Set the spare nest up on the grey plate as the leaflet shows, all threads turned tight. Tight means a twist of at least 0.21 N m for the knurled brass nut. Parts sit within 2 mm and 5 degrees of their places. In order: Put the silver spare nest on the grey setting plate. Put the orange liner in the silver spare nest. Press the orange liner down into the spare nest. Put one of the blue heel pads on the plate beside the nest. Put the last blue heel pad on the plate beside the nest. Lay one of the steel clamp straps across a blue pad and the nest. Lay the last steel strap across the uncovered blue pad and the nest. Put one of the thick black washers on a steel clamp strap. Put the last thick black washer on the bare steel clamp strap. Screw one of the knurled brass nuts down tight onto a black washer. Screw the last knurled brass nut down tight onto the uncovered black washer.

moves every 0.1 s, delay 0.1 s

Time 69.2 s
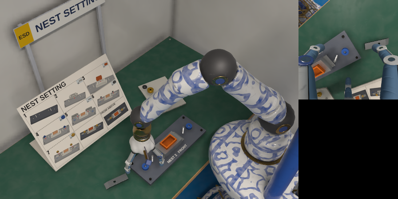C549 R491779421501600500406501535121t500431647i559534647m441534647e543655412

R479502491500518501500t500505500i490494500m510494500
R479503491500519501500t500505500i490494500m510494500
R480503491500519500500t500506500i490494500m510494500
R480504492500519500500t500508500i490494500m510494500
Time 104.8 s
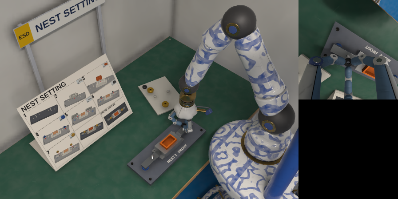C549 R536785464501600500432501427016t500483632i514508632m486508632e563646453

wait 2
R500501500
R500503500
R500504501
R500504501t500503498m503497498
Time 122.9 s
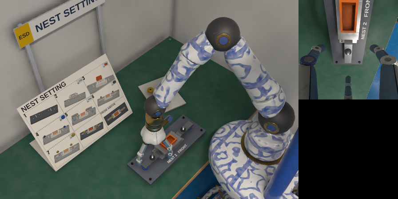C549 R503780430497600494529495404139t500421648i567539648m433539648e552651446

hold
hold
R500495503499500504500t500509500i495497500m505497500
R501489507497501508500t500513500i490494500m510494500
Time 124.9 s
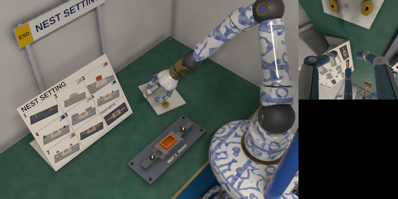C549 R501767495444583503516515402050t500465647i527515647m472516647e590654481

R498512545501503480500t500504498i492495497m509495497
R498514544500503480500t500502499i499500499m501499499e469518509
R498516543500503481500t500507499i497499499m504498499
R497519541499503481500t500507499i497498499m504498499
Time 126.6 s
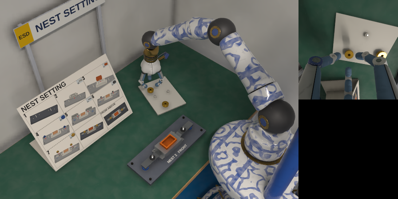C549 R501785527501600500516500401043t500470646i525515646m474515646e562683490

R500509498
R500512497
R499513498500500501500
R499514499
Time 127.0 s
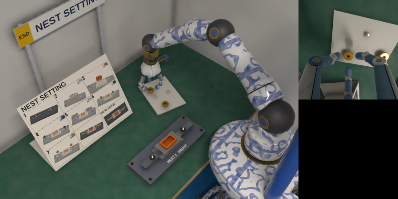C549 R500790526500600500516500401043t500470646i525515646m474515646e561685490

R500514499
R500512500
R500510500
R501507500
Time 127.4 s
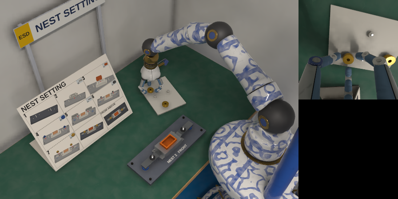C549 R500796525500600500516500401043t500470646i525515646m474515646e560688491

R501504500
R500502500
hold
hold
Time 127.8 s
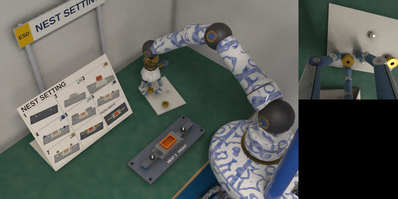C549 R500796525500600500516500401043t500470646i525515646m474515646e560688491

R500499500t500502500i499499500m502499500
Rt500504500i497498500m504498500
Rt500504500
Rt500504500i497498500m504498500
Rt500504500i497498500m504498500
Rt500504500i497498500m504498500
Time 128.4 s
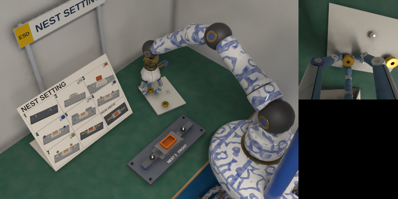C549 R500796525500600500516500401033t500476646i522513646m479513646e560688491

Rt500504500i497498500m504497500
Rt500504500i497498500m504497500
Rt500504500i497498500m504497500
Rt500499500i496498500m499500500
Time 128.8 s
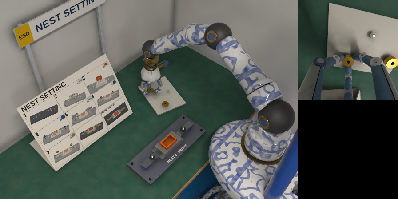C549 R500796525500600500516500401026t500479647i519511646m482511647e560688491

Rt500503499i496498499m504497498
Rt500510495i489494494m512493493
Rt500513495i487493493m516491492
hold
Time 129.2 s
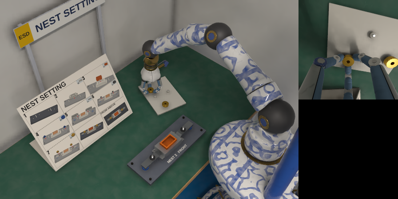C549 R500796525500600500516500401023t500480646i518510646m483510646e560688491

Rm514492493
Ri488492493
hold
hold
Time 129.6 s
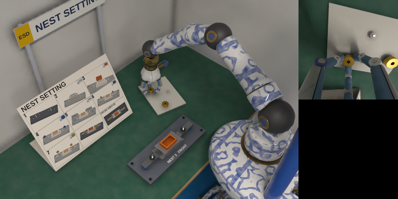C549 R500796525500600500516500401023t500481646i518510646m484510646e560688491

R500495500
R500489500
R501481499501500504500
R503475496503500509500
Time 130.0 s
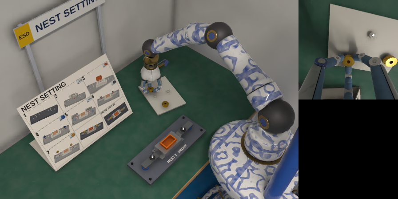C549 R500794525499600500516501401023t500481646i518510646m484510646e562685491

R507470489504499514500t500512494i485492492m515491492
R511468480505498517500t500514493i483491491m517490491
R515472473505498518500t500515492i481490489m518489489
R517478468504498518500i481489490
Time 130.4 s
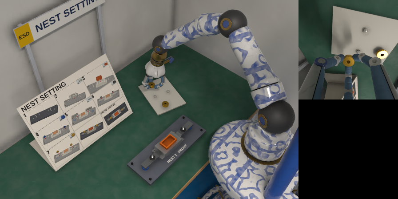C549 R503781520478597507516510402023t500481646i518510646m484510646e576666487

R518484466504498518500
R518488465503498518500t500514493
R519491464502498516500
R519494465501498513500
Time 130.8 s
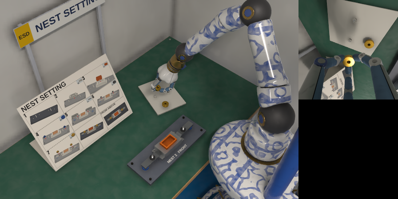C549 R511774504452587511514520403022t500482646i518510646m484509646e587654479

R519496465500498507500
R518498465499498502500
R518500466497498496500
R518502466496498491500t500513494i483490490m516491491
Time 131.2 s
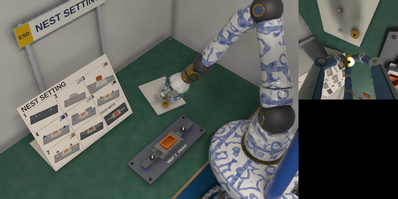C549 R519773490448585509515520403022t500482646i518510646m484509646e589648472

R518504466496498486500t500514493i481489489m518490490
R517505466496498482500
R517507466496498481500
R518509468496499481500
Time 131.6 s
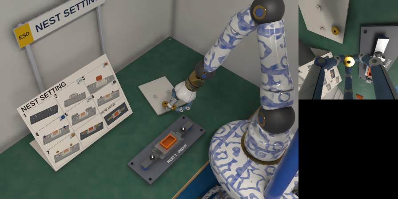C549 R526774478465593505520513403022t500482646i518510646m484510646e583643463

R515510472497499480500
R512511477497499480500
R508511484498499483500e474506494
R505509490499499487500
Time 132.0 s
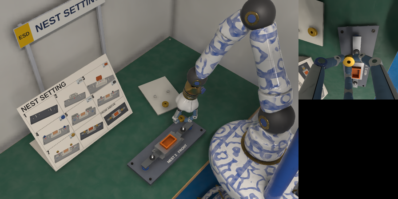C549 R534780466493600500524502403022t500482646i518510646m484510646e574643458

R502507494500499492500
R501505497500500497500
hold
hold
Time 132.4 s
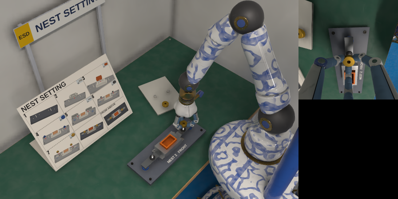C549 R535782465500600500525500403022t500482646i518510646m484510646e569645457

R500500500
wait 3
R500501500
R500503500
R500503500
R500503499
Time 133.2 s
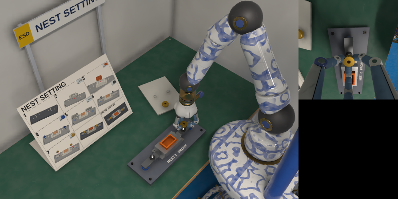C549 R535783465500600500525500403022t500482646i518510646m484510646e568646458

R500504499
R500504500
R500504501
R500504500
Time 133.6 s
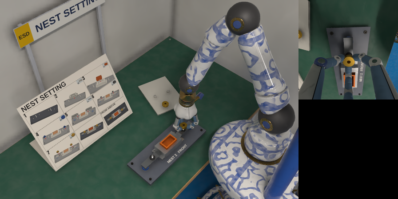C549 R535785465500600500525500403022t500482646i518510646m484510646e567647458

R500504500
R500503500
R500502500
R500502500
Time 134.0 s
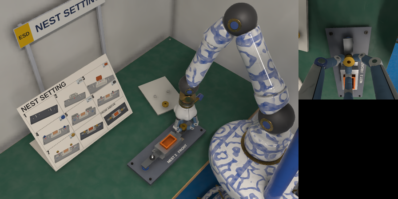C549 R535786465500600500525500403022t500482645i518510646m484510646e565647458

hold
hold
R500501501499522500500
R500501501499544500500
R500501501499555500500
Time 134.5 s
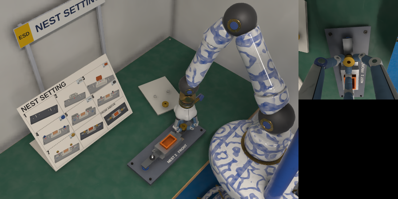C549 R535786465500600500496500400022t500482645i518510646m484510646e564647457

R501501501500556501500
R501501501500556501500
R501501500500556501500
R501501500499556500500
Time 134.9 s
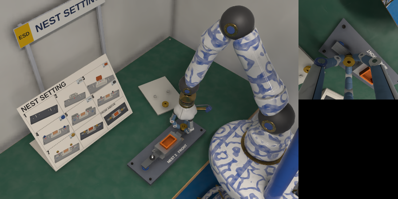C549 R536786465500600500426500433022t500482645i518510646m485510646e561647452

R501501500499556500500i479490489m517489491
R501501500499557501500
R501501499499556501500
R501501499499556500500
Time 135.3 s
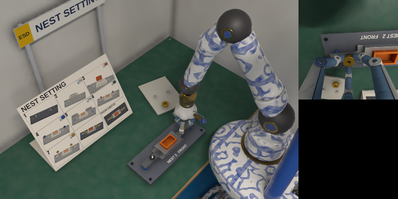C549 R536786465500600500400500497022t500482645i518510646m484510646e559647448

R501501499499556500500
R501501498500556500500e489502485
R501501498500556500500
R500501498499556500500
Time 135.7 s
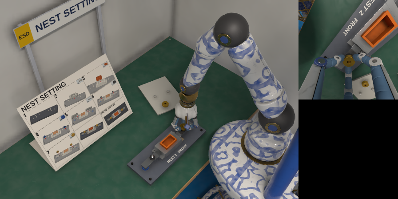C549 R536786465500600500428500569022t500482645i518511646m484510646e555647442

R500501498499557501500
R500501498499556501500
R500501498499556500500e488505483
R499501498499556500500
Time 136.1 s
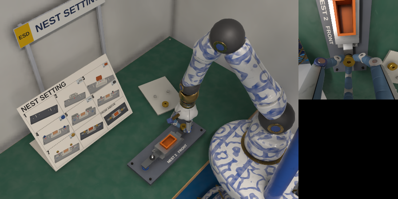C549 R536786465500600500510500600022t500482645i518511646m484510646e552648437

R499501497500556500500
R499501497500556500500t501513494i479489488
R499501498499556500500
R499501498499556501500
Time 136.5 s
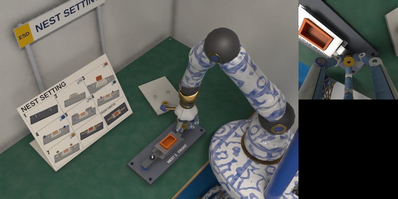C549 R536786464501600500578499563022t500482645i518511646m485511646e547650429

R499502498499556501500t500509496i484492492m513491493
R499502498499556500500t500503499i494497498m505497498
R499502498499553500500t500500499i500501500m499500500e488511481
R499502498500534500500t500499500i500501500m498501500
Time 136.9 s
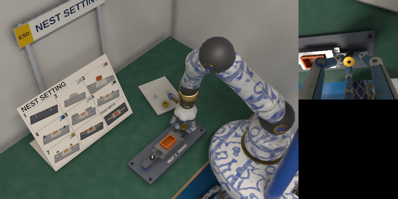C549 R536786464500600500600500499023t500481646i520510646m485511646e543654422

R499501498500514500500t500498500i500502500m497501500
R500500499t500498500i500502499m497502500
Rt500496500i501502499m496502500
Rt500497500i500502499
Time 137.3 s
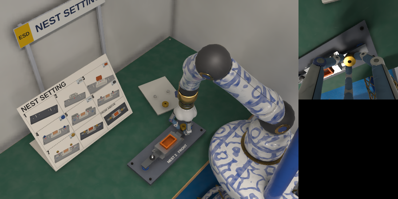C549 R536787464500600500597500478029t500479645i523512646m482512646e542655421

R500500500500493500500m498501500
R500500501500474500500
R501499502500455500500
R501498502500446500500m498501500
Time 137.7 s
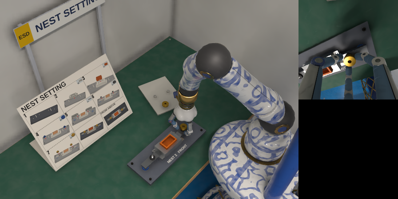C549 R536787464500600500600500502033t500477646i523514646m480513646e544653424

R501498501501445500500t500499501i499499501
R500499501501445500500t500498501i500499501m498500501
R501499501501445500500t500498501m498500501
R501499502500445500500t500498500
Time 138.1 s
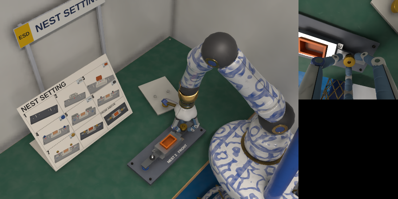C549 R536786464500600500569500573035t500475646i523513647m478514646e549650431

R501499501500445500500
R500499501501445500500t500499500
R500500500501445500500
R500500500501446499500
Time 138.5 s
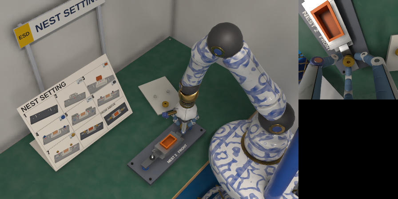C549 R536786465500600500496500600037t500474646i523513647m477514647e553648438

R500500501500445499500
R500500500500445499500
R500500500500445500500
R500500500501446500500
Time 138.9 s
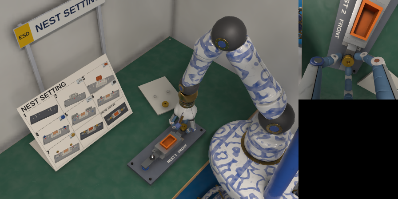C549 R536786465501600500426501567037t500474646i523513647m477514647e556647444

R500499501501446500500
R500500500500446499500
R500500500500445499500
R501500500500446499500
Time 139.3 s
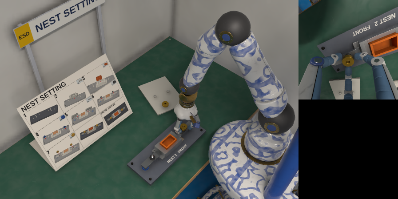C549 R536786465500600500400500494037t500474646i523513647m477514647e559647449

R501500500501446500500e506500508
R501500500501445500500
R500500499500445500500
R500500500500445499500
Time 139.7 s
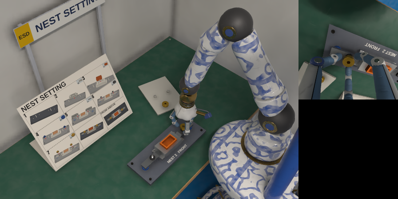C549 R536786464500600500442500419037t500474646i523513647m477514647e562647453

R500500500501446499500t500504500i496498500m504497500
R500500500501446500500t500505500
R500500500500446500500t500505500i495498500m505497500
R500500501500445499500t500505500i495497500m505497500
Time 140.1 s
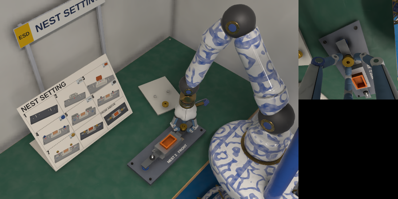C549 R536786464500600500507500400030t500477647i520512647m480512647e566647459

R500500500501452499500t500505500i496497500m505497500
R500500500501472500500t500502500i500499500m501499500
R501500499500490500500t500505497i493496496m508496496
Rt500511494i486492492m516492491
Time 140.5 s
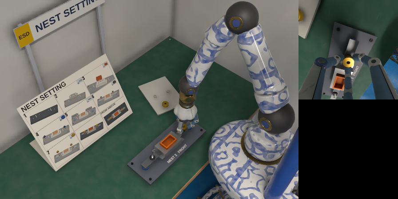C549 R536786465500600500558500419026t500479647i518511647m481510648e568648462

R500500500500507500500t500517492i479488488m523489487
R500500500500527501500i481489489m522490488
R500499500499545501500e491497487
R500499500499554501500t500515493i480492489m520488488
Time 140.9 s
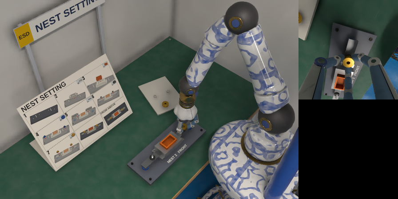C549 R536786465500600500537500407022t500481646i518508646m484510647e566648459

R500499500499556500500
R500499499500555500500
R500499500500555500500
R500499500500555501500
